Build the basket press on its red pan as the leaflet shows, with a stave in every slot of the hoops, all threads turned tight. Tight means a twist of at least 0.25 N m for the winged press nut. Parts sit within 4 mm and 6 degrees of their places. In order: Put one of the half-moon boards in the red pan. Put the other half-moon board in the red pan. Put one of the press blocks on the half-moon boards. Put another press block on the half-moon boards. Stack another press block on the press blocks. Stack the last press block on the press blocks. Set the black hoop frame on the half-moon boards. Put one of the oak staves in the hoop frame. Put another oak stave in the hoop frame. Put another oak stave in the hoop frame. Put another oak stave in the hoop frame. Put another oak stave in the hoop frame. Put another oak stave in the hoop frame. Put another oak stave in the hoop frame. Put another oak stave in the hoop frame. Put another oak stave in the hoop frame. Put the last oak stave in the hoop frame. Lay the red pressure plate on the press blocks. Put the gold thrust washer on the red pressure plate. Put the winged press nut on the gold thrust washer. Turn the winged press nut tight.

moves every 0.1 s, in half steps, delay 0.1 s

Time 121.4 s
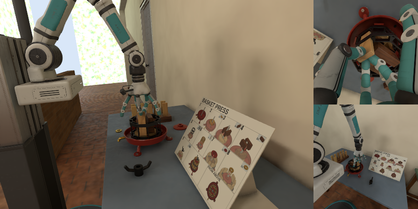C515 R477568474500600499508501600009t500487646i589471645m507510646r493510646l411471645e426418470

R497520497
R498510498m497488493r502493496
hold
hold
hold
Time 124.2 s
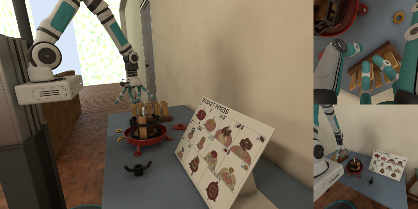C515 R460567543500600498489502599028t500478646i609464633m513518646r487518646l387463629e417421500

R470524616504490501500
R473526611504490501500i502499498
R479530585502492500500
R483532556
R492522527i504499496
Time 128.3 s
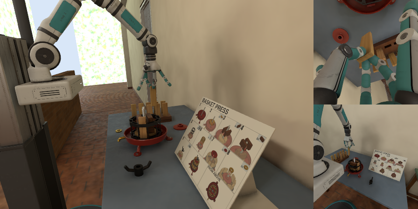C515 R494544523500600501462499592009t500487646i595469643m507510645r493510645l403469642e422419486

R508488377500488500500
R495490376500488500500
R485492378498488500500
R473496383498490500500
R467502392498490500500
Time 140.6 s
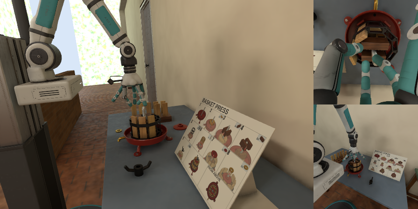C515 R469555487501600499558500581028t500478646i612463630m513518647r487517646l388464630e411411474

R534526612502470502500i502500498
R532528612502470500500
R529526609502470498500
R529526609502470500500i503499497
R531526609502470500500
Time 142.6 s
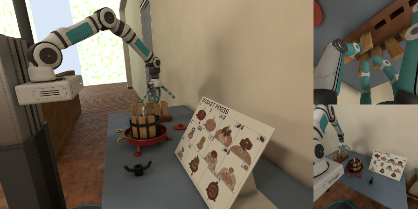C515 R494577574500600500481500598026t500479646i610464632m512517647r488517646l388463629e436451518

R499530496t500510500m497496500r506492500
R500528498t500505500m497495500r503496500
R500518500t500505500m497496500r503496500
R498506498t500503498i502499498m497496498r502497498l500500501
Rt500508495i499500501m496494495r504493495l503501503
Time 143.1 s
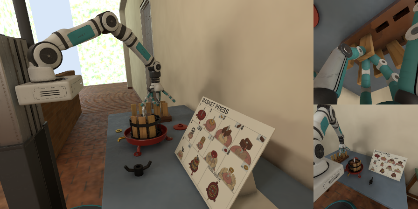C515 R495583574500600500481500598012t500486647i610464632m508512648r492511647l388463629e437455520

Rt500512492i496501503m494491493r506490493l506502505
R498496498i494502505l506502505
R498476498t500512493i493502506l506502505
R498448498i494502505m495491495l506502505
R498418498i494502505l506502505
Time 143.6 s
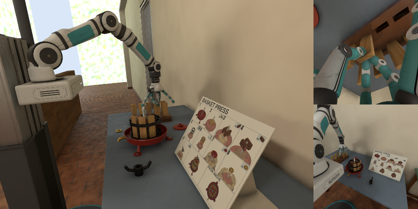C515 R495580574500600500481500598009t500487646i605466636m507511646r493510646l394466635e436452519

R498396498i496501503r505490494l506502504
R509400471500492500500i498501501l506502504
R525422436500480500500m496491495r504490494l506502504
R533448407500472500500l507502504
R533466393500466502500
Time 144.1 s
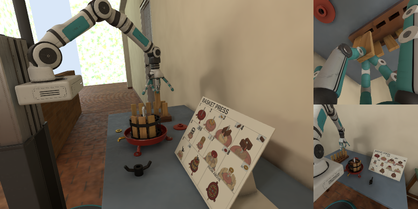C515 R499556562501600501469500595009t500487646i596469642m507510646r493510646l404469642e432437508

R528474387500464502500
R522476384498464500500l504501502
R514476382498464500500
R506476382500464500500
R498476383500462500500
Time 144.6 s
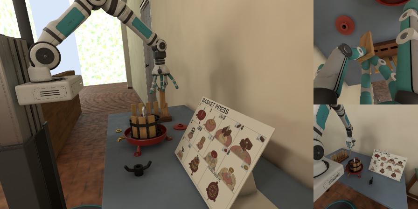C515 R505550534500600501441499581009t500487646i595469643m507510646r493510646l409470644e431427492

R492476381498462500500
R485476384498464500500
R477476384498464500500m497491495r503490495l501501500
R470480387498464500500
R467486392498466500500
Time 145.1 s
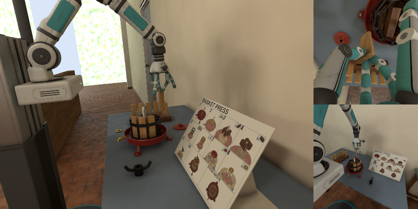C515 R501544502500600501416500555009t500487646i595469643m507510646r493510646l410471645e423417477

R470500417498474500500
R477516446500484502500
R488518473500492502500
R496508489
hold
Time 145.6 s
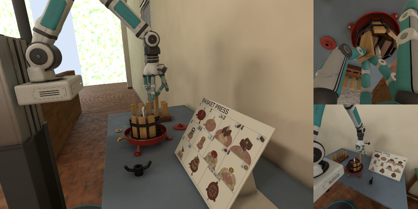C515 R495546485500600501408500539009t500487646i595469643m507510646r493510646l411471645e421415472

hold
R496508499500498498500
R498520500500496498500
R498532500500496498500r502489495
R498540498
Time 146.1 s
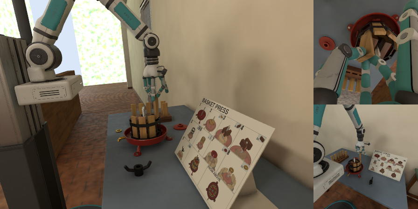C515 R495549485501600500407500537009t500487646i595469643m507510646r493510646l411471645e423416472

R497546497
R498548498
R498550498
R498550498
R498546498
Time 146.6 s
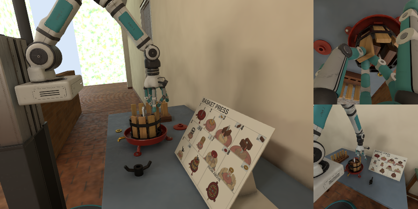C515 R495565485501600501407501537009t500487646i595469643m507510646r492510646l411471645e432422474

R498538498t499513492m498490495
R498528498
R498520498
R498510498
hold
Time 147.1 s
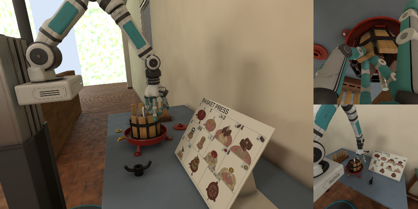C515 R495572485501600501407501537009t500487646i595469643m507510646r492510646l411471645e436426475

R498500498
hold
Rt499510495i504499498m499493497r502492496
R500500498t500503498i501500499m500498499r500497499
Rt500499500i499500500m500501500r499500500
Ri499500501r499500500
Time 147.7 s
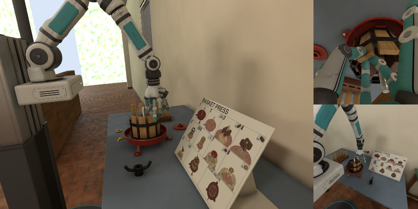C515 R495573485501600501407501537012t500486646i595469643m507512646r492511647l411471645e437426475

Rt500499500i497501502m501500500r499500500
R498500498m501500500r499500500
Rt500497500i502499499m503502500r497503500l496499498
Rt500493500i509497494m506506500r495507499l490496494
Ri510497493m506507500r494508499l484495491
R498496498i512496491m504504500r497505500l485495490
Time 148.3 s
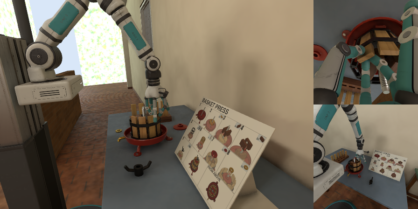C515 R495573485501600501407501537024t500480646i600467640m512516646r488516646l402468640e437427475

R498474500i507498494m501502500l487496490
R498446502i506498495l491497493
R501434523500508500500i508498493r501499500
R505440552500518500500i507498494l496499497
R510468584500526500500r500499500
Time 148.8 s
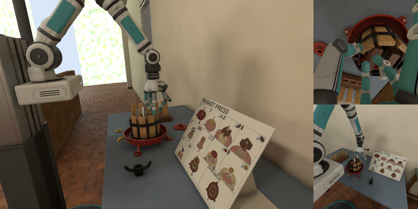C515 R496560491502600500410501543028t500478646i610464631m513518646r487518646l388464630e429421476

R513502605500532502500
R515520614502536502500
R515522616502538500500
R513522614502538500500
R513522614500536498500
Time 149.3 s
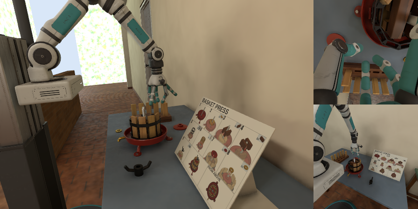C515 R500564523500600500430501571028t500478646i612464630m513518646r487518646l387464629e435430491

R513522614500536498500
R515522614502536500500
R515522614502538500500
R515522614502538500500
R514522612502536498500
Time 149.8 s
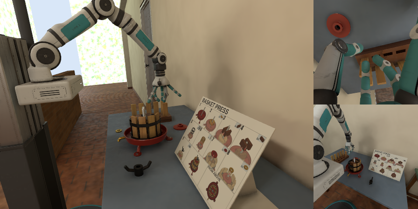C515 R505571555500600499459501591028t500478646i612464630m513518646r487518646l387464629e440445508

R513520605502534498500
R509516586502528500500
R506512563502520500500
R503504533502512498500
R500498508
